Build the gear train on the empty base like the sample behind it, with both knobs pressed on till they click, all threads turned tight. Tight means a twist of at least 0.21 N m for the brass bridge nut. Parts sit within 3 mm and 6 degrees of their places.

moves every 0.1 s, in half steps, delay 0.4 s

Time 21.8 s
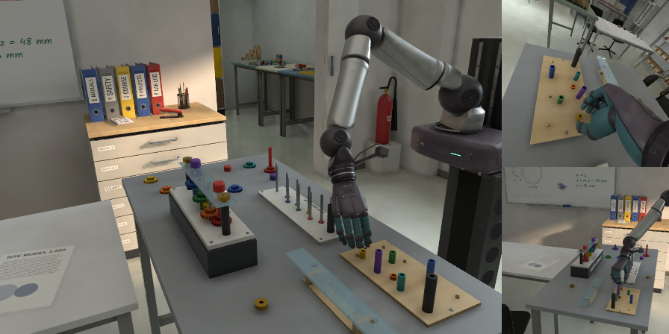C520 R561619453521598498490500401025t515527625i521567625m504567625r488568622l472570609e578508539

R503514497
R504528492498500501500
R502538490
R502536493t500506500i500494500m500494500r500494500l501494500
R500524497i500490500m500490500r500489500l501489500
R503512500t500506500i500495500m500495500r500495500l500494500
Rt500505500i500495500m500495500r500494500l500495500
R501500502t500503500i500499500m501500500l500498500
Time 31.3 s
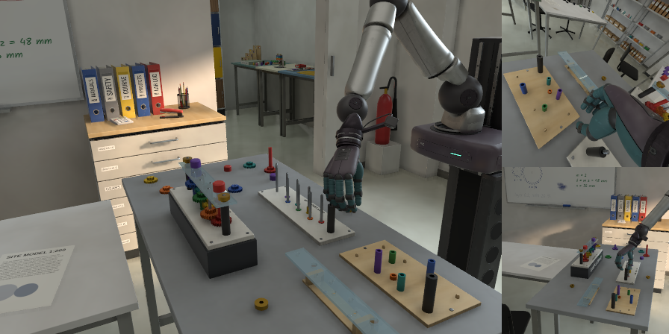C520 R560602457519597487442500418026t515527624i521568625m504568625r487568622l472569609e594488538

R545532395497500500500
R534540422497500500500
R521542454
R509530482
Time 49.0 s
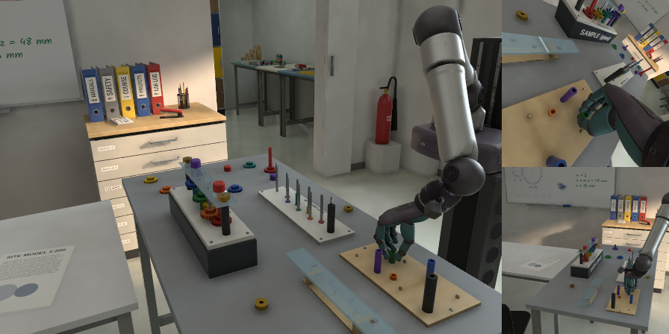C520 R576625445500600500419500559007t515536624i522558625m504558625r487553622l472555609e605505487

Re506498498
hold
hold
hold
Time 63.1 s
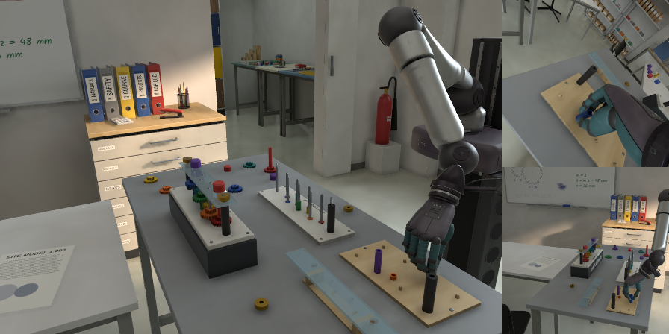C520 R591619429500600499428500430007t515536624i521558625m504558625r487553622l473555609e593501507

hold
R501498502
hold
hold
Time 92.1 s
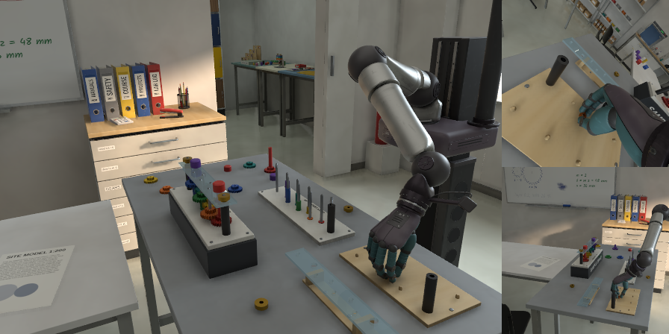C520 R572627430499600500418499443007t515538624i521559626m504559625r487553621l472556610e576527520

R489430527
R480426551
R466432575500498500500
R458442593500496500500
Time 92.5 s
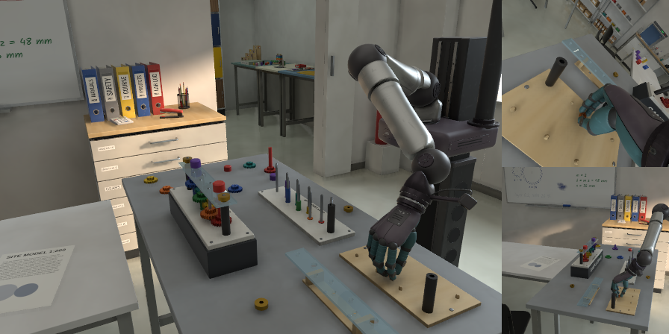C520 R572623430500600500418500443007t515538624i521559626m504559625r487553621l472556610e576524522

R451450604e474442600
R449454608500496500500
R451456609
R451458609502496499500
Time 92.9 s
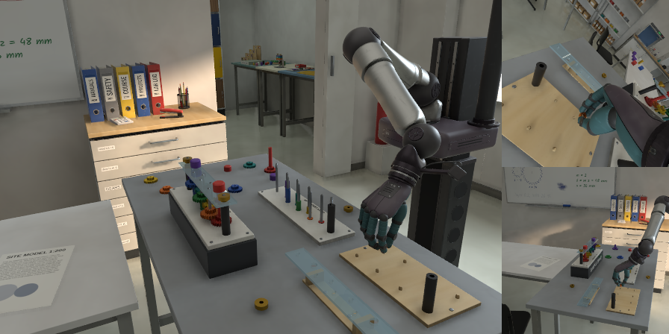C520 R567611442499600500418499443007t515538624i521559626m504559625r487553621l472556610e573512534

R451460609502496499500
R448462609500496500500
R448466612500496500500
R448472612500496500500e517464601
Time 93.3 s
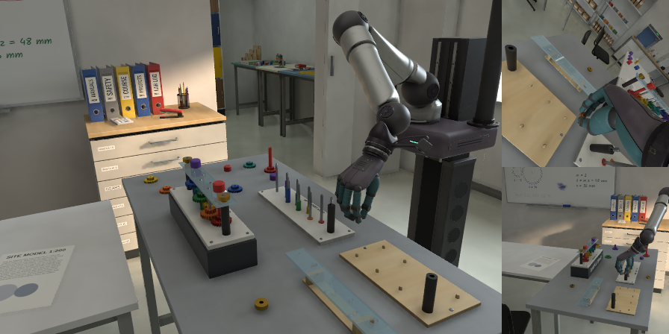C520 R557603461499600500419499441007t515538624i521559626m504559625r487553621l472556610e571502553

R446480613500496500500
R448488612499496498500
R456504597
R466520575500498500500
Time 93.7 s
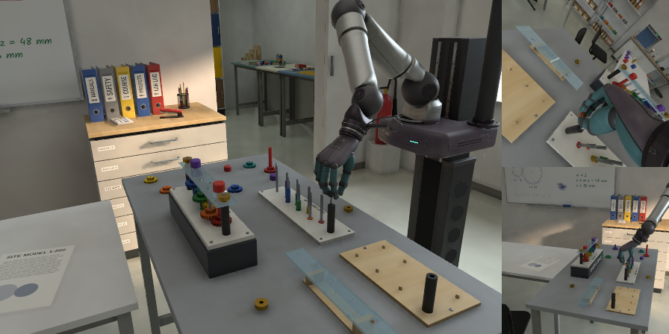C520 R548597480499600500421499439007t515538624i521559626m504559625r487553621l472556610e574493571

R479534546
R491540523
R498528510
hold
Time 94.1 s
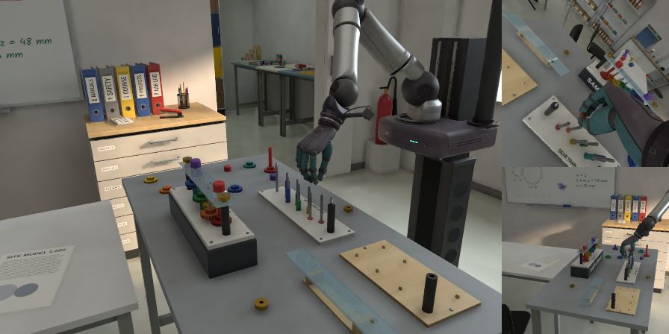C520 R539597498500600499422499437007t515538624i521559626m504559625r487553621l472556610e577490584

R501502502
hold
hold
hold
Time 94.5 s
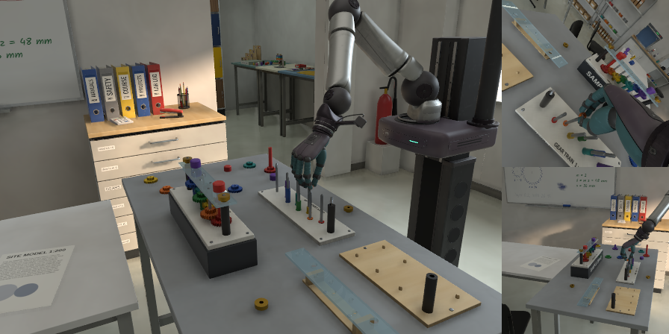C520 R538603501500600500422500437007t515538624i521559626m504559625r487553621l472556610e574493585

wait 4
R503500503
R502502506
R504506507
R502510506e490512506
R503512503500498500500
R503512500
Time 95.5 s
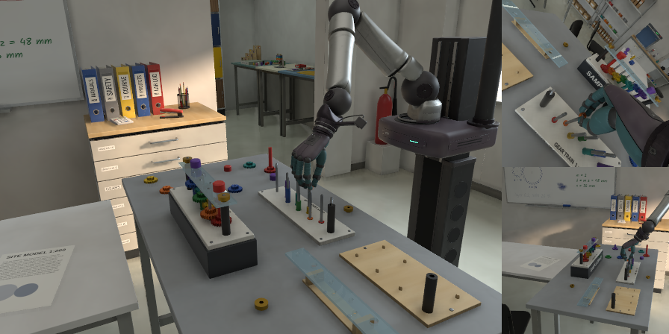C520 R538603501500600500422500437007t515538624i521559626m504559625r487553621l472556610e574493585

R503512500
R501510502
R501508502
hold
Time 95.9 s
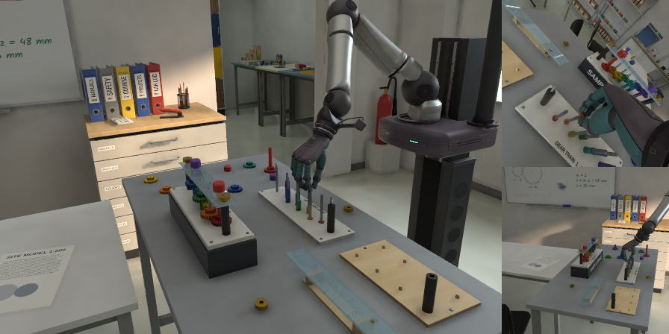C520 R538605501500600500423500437007t515538624i521559626m504559625r487553621l472556610e573495586

R501500502
hold
hold
R501520502t501506498m500496498
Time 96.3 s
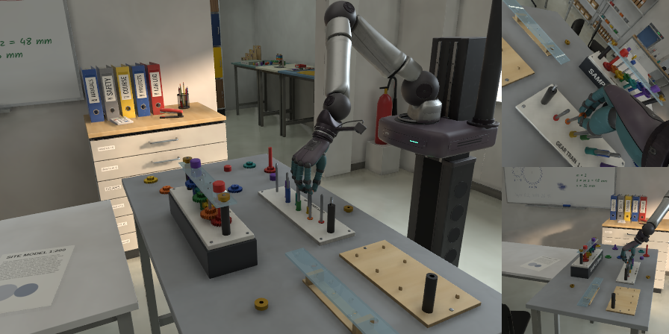C520 R538607501500600500423500436007t515538624i521559626m504559625r487553621l472556610e571496586

R501544502
R501568502
R501574502e449572501
R501572502e453572503
R501562502t500505499i500497499m500498500e463564502
R501540502t500502500i500499500m500499500e477542501
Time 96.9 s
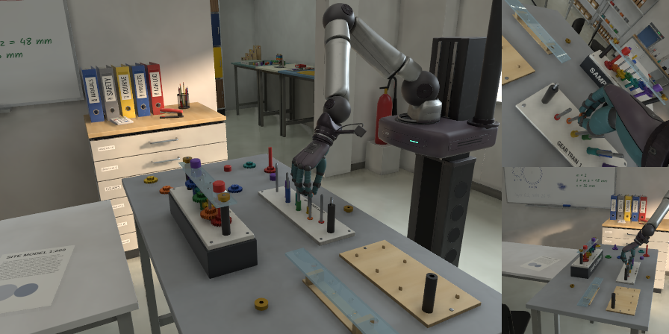C520 R538612501500600500423500436006t516537624i521559626m504559625r487553621l472556610e567501585

R504518502t500499500i500501500m500501500r500501500l500501500
Rt500497500i500503500m500503500r500504500l500504500
R501500502t500495500i500505500m500505500r500506500l500506500
Rt500493500i500506500m500507500r500511500l500508500
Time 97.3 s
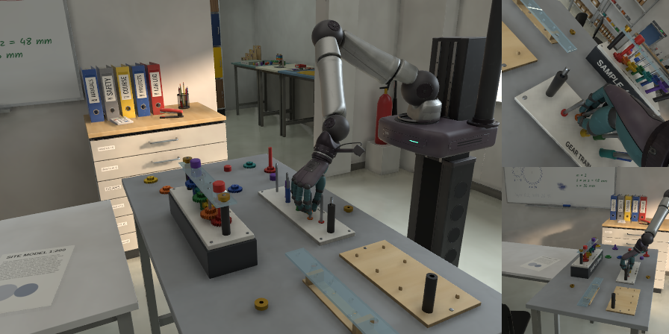C520 R538624501500600500423500437007t516537624i521559626m504559625r487553621l472556610e560513586

Ri500504500m500504500r500509500l500508500
Ri500501499m500501500
hold
hold
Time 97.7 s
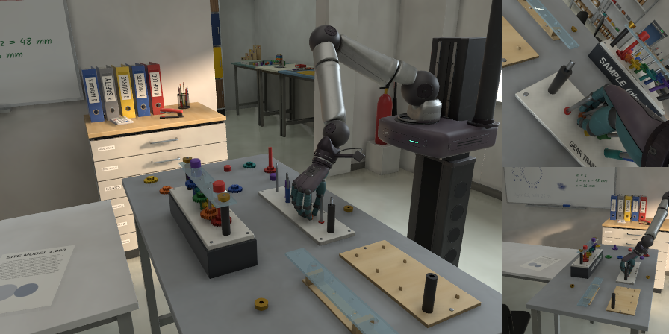C520 R538626501500600500423500436014t515533624i521563626m504562625r487557621l472560610e560514586

R503498500
hold
hold
R501472502
R501442502
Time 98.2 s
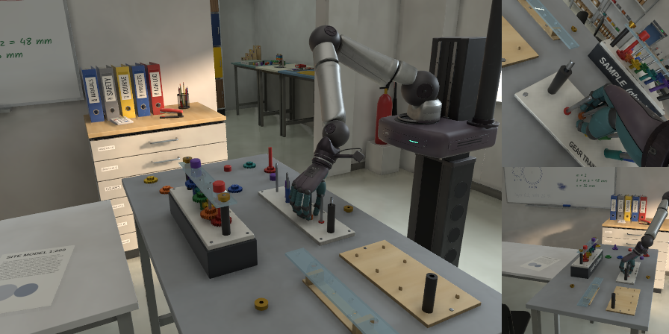C520 R538626501500600500423500436021t515529624i521565625m504565625r487565621l472567610e560513586

R503404500e556412498
R503386500t500495500i500505500m500505500r500505500l500505500e572398499
R505384496e576404497
R508400488e567424493
R520426462
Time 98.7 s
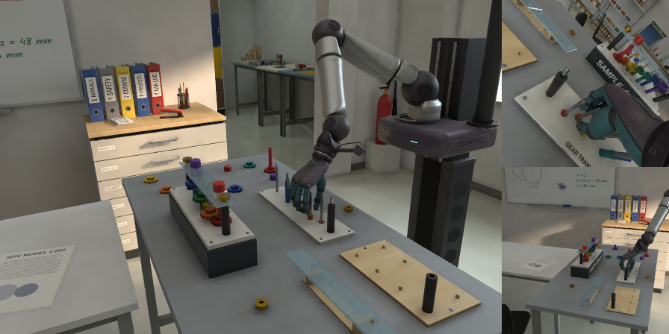C520 R538617501500600500423500437021t515529624i521565625m504565625r487565621l472567610e565505585

R533450433
R544474406500498500500
R552490391
R557498384500496500500
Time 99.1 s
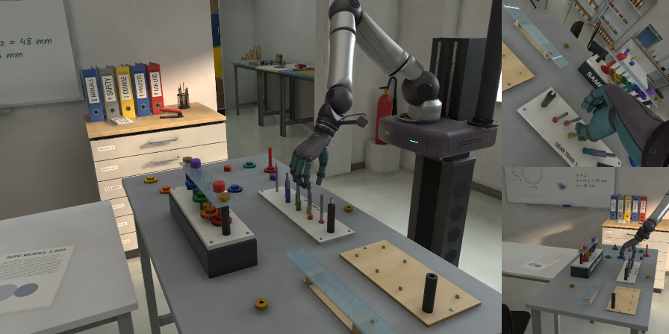C520 R540599499499600500423499437030t515524624i521570625m504569625r487570621l472572610e577490584

R559502383
R557502384500496500500
R557502384e485540408
R559500383500496500500
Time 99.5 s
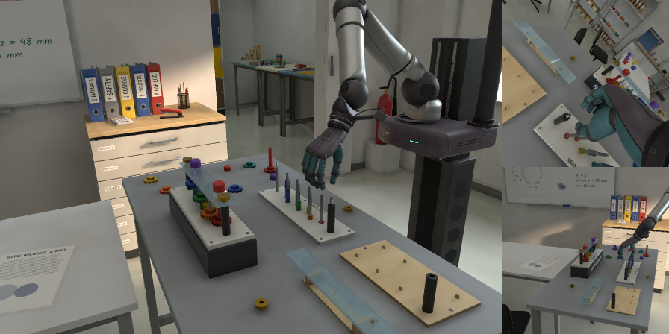C520 R548596480500600500424500436031t515524624i521570625m504569625r487570621l472572610e575492571

R559500383
R557502384
R557502384498498501500
R557502384498496501500
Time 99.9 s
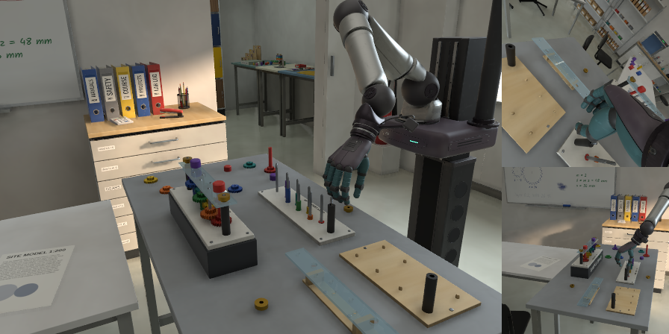C520 R558596458500600500425500434031t515524624i521570625m504569625r487570621l472572610e573498555

R557500384
R557500384500496500500
R557502384
R554508390
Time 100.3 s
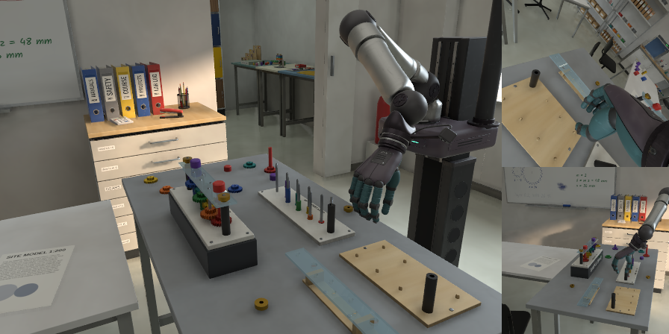C520 R568597437500600501426500433031t515524624i521570625m504569625r487570621l472572610e575506537

R549518399497498500500
R536528425
R522536455498498501500
R510526481
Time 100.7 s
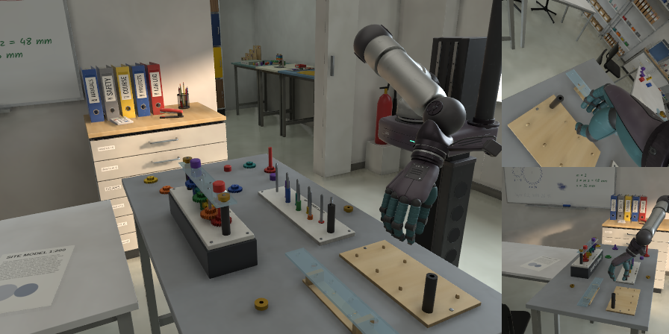C520 R579598416500600501427501431031t515524624i521570625m504569625r487570621l472572610e583517519

hold
hold
R501498504
hold
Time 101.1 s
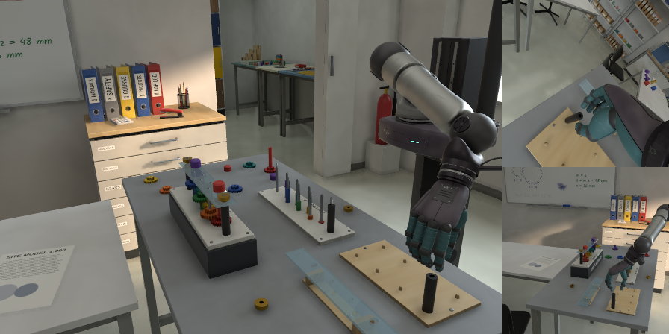C520 R583604405500600501428501431031t515524624i521570625m504570625r487570621l472572610e589525510

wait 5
R490514503
R481534503499498498500
R480556504
R488564502
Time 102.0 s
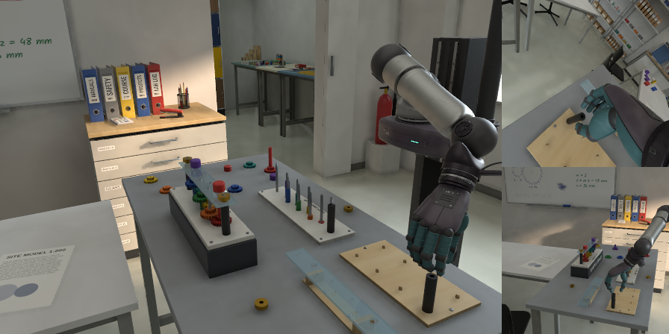C520 R584604405500600501428500431031t515524624i521570625m504570625r487570621l472572610e589526510

R497566503
R501558502t500506500i500495500m500494500r501494500l500494500
R501540504t500502500i500498500m500499500r501495500l500495500
Rt500507499i500498500m500499500r500495500l500495500
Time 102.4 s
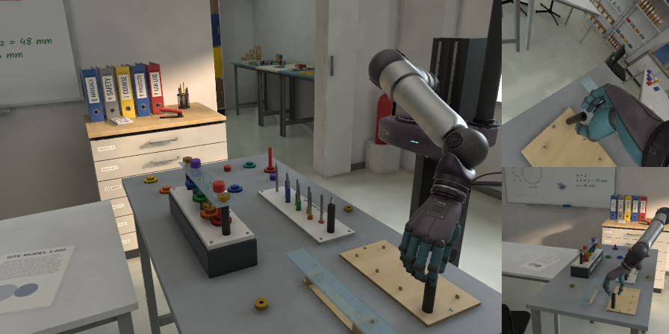C520 R580612405501600500429501430031t515524624i521570625m504570625r487570621l472572610e587530509

R500504503t500504500i500496500m500495500r500495500l500494500
Rm500495500
Rt500503500i500496500m500495500r500496500
Rt500504500i500496500m500496500
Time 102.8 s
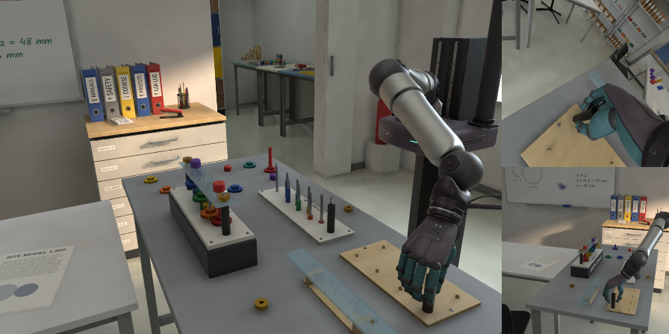C520 R580621405501600500429500430025t515528624i521567625m504567625r488565621l472567610e587535508

Rt500501500i500498500m500499500
Rt500503499m500499499r500497500l500498500
Rt500506498i500498499m501499499
hold
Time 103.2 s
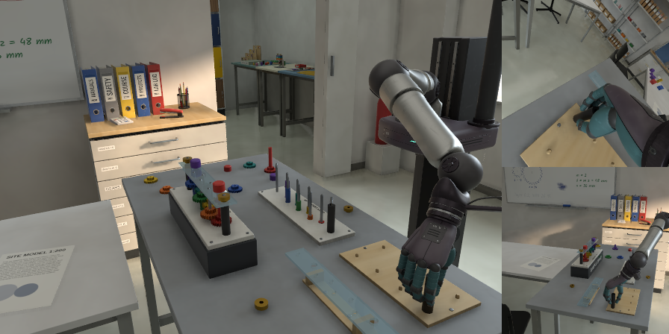C520 R580621405501600500429500430015t516532624i521563625m504562625r488560621l472562610e587535508

R501496504t500506498i500497499m500497499r500498500l501498500
Rt500505499
hold
hold
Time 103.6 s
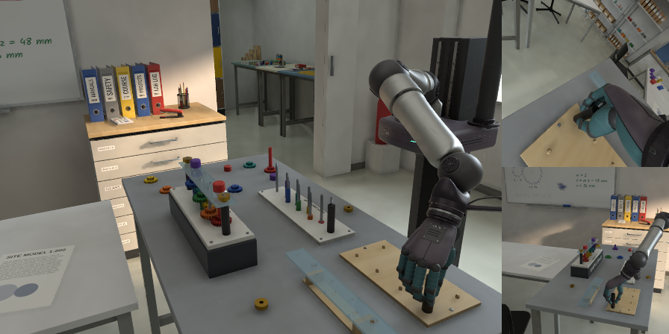C520 R580621405501600500429500430013t516534624i521562625m504562625r488558621l472560610e587535508

hold
R501484502
R501470502
R500456503
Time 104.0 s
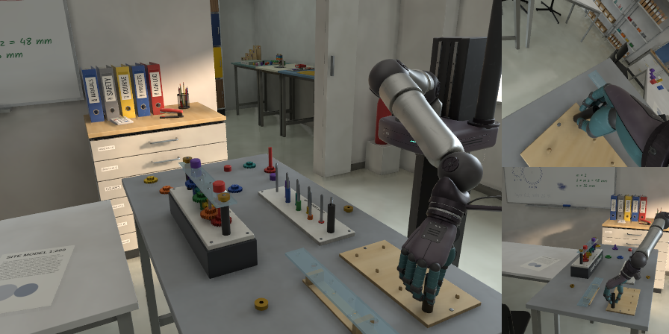C520 R580621405501600500429500430012t516534624i521561625m503561625r488556622l473558610e587535508

R501454504
R501466504
R503482503
hold
